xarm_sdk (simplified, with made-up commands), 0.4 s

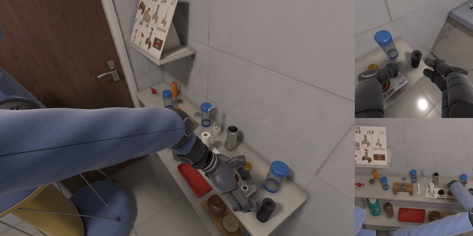R 539 -826 157, 45 -53 -72, -77 -64 -1, 50, tips 0 -37 176, 15 36 178, -15 35 178. Base. Camera 227 -919 716, 45 62 -65, 76 -65 -9
arm.set_servo_cartesian([538.6, -825.6, 157.0, -179.0, -43.7, -51.2])
arm.set_gripper_position(279)
arm.move_thumb(0.0, -36.9, 176.2)
arm.move_index(15.2, 35.6, 177.9)
arm.move_middle(-15.2, 35.5, 178.0)
base.move(0.0, 0.0, 0.0)

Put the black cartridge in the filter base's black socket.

arm.set_servo_cartesian([537.8, -833.5, 151.5, -179.9, -44.0, -52.0])
arm.move_thumb(0.0, -37.0, 176.2)
arm.move_index(15.2, 35.7, 177.8)
arm.move_middle(-15.2, 35.5, 177.9)
base.move(-0.1, 0.1, 0.0)
